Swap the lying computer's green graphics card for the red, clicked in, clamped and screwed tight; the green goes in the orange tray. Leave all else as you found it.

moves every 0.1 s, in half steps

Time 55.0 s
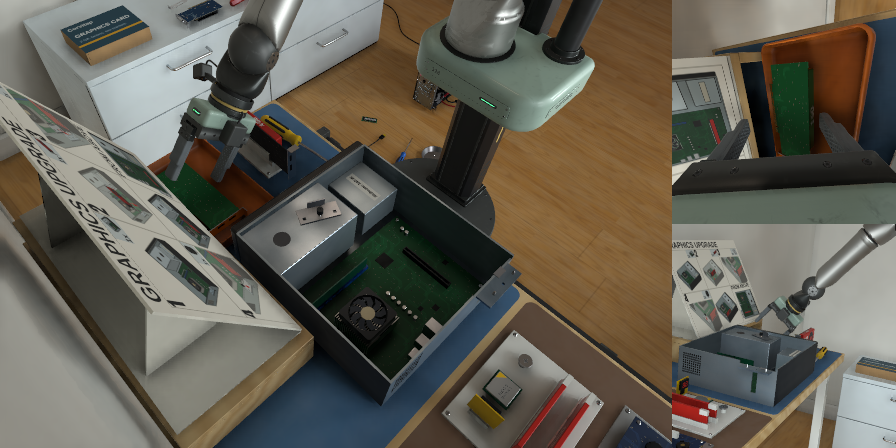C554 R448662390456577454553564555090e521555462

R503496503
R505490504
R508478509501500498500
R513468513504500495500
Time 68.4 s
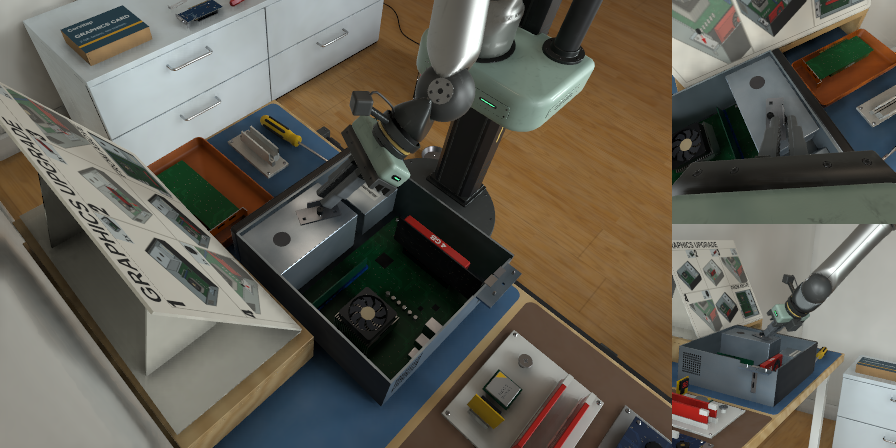C554 R502648369434571476466500594009e553542446

hold
R500502500
hold
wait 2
R500498500
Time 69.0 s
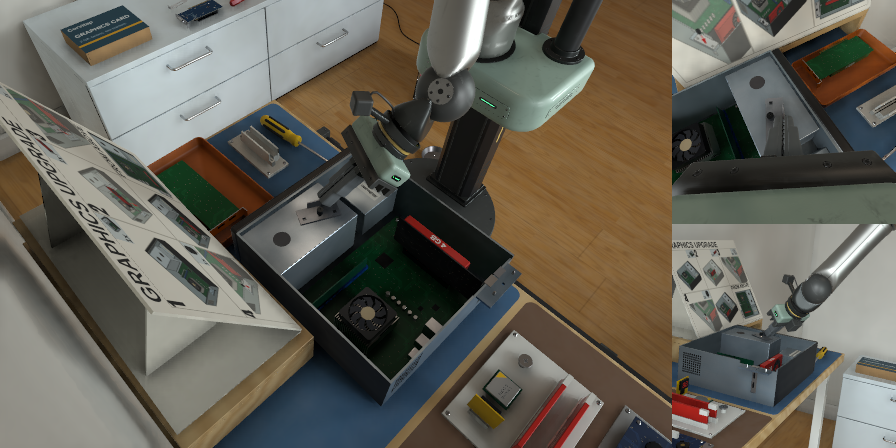C554 R502648369434571476466500594001e553542446

R500494500
R500488500
R503480500
R512474495500498500500
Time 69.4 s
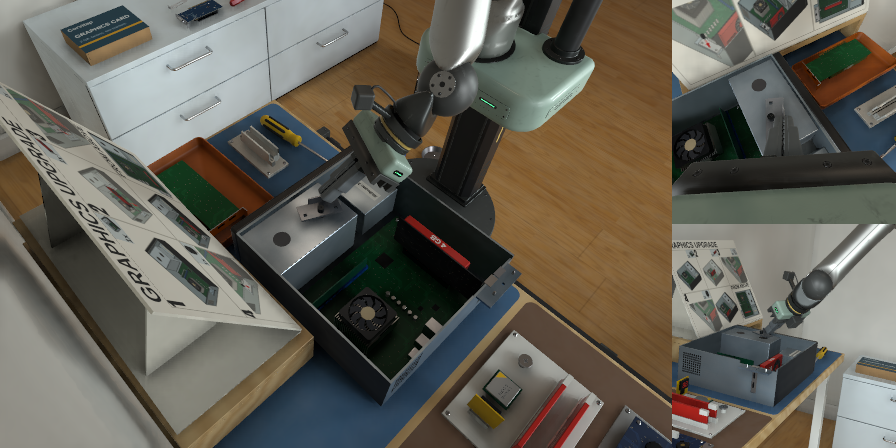C554 R503645369434571476466500594001e554541447

R526470488500494500500
R549476478502490501500
R571484468500486503500
R592492457500482500500
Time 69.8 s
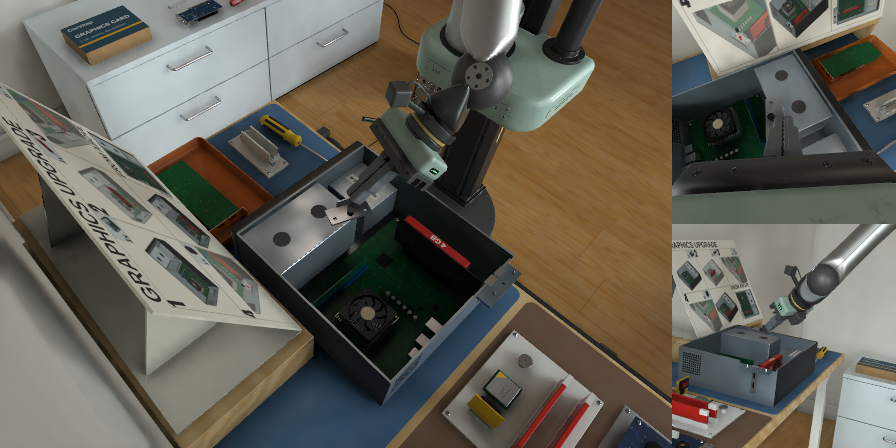C554 R515641363436570470458500591001e558539448

R608496451500478500500
R614500449500476500500
R613500451500478500500
R610500451500478500500
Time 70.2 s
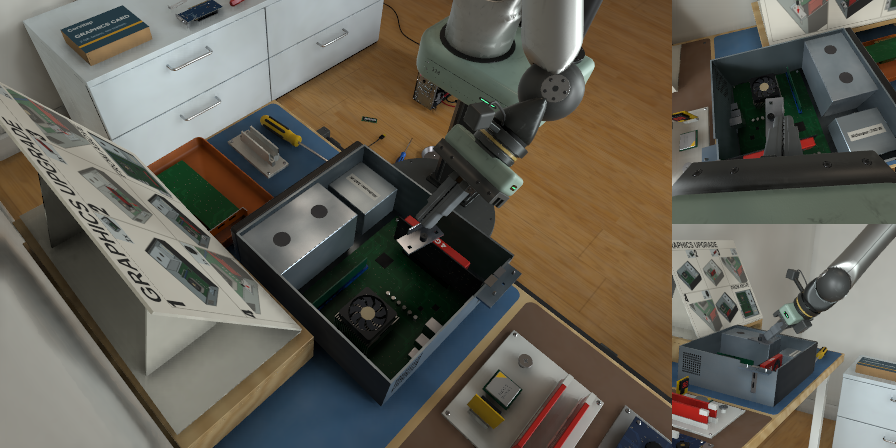C554 R540640353442571460443500582001e565539444

R609500453498478499500
R601504456498480499500e516514474
R589508462500482500500
R565512471500486500500
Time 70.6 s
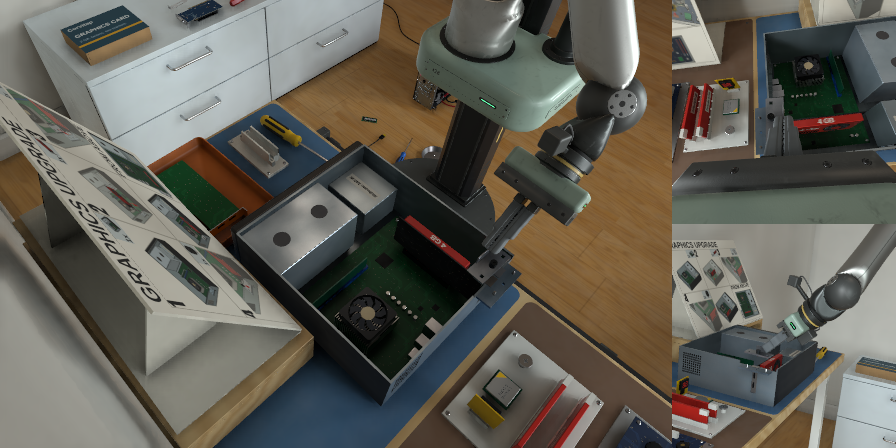C554 R562642344448571452431500573001e569542439

R542514483500492500500
R518514491500496500500
R505510497
R500506500
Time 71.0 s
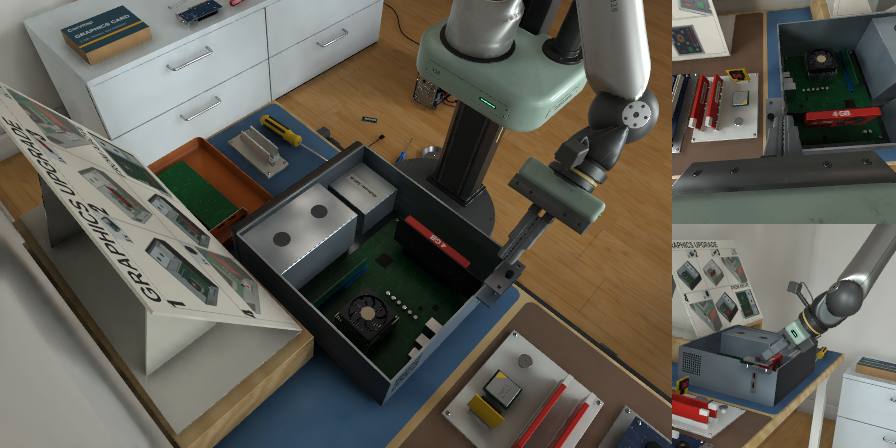C554 R565644342450571450430500571001e570544436

hold
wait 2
R500502500
R500504500
R500506500
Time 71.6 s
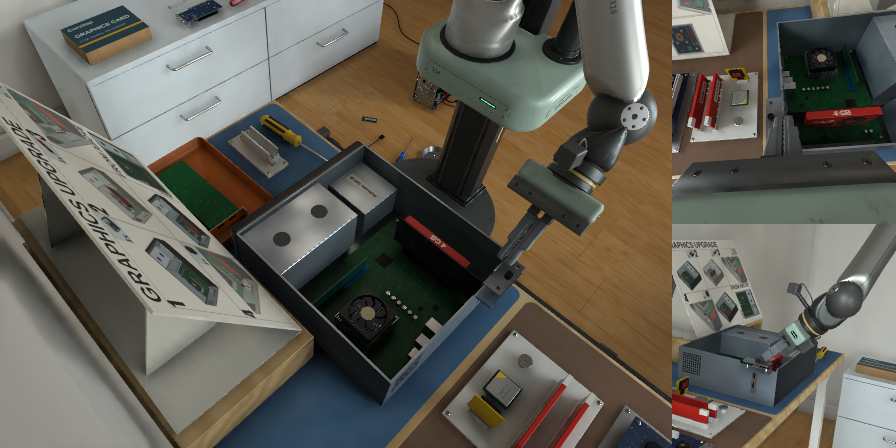C554 R565645342450571450430500571001e570544435

R500508500
R500512500
R500512500
R500512500
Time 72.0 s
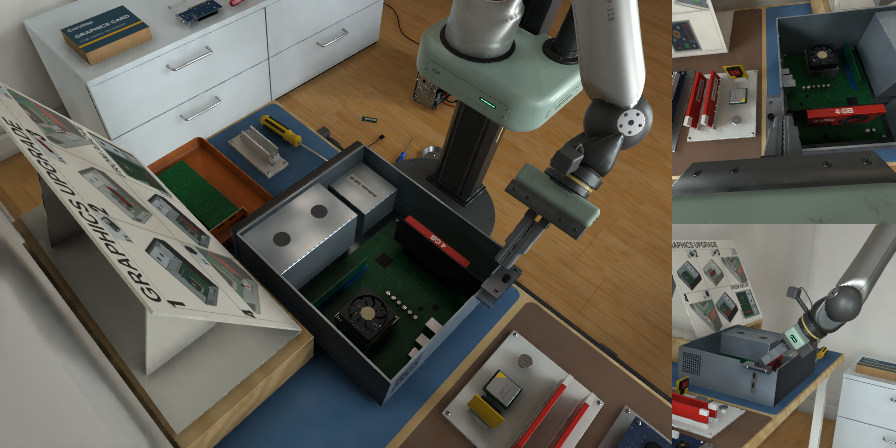C554 R565647342450571450430500571001e570545434

R500510500
R501506498
R500504500
hold
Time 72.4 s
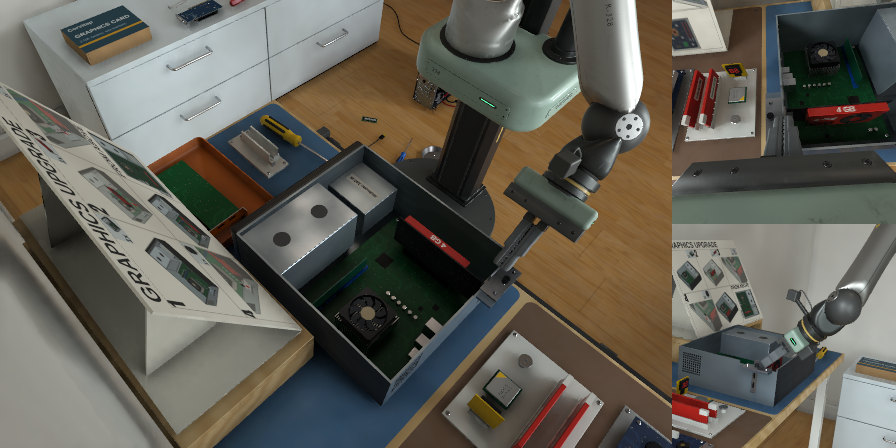C554 R565649342450570450430500571001e570546433

hold
R500504500500500500510
R500504500500500500509
hold
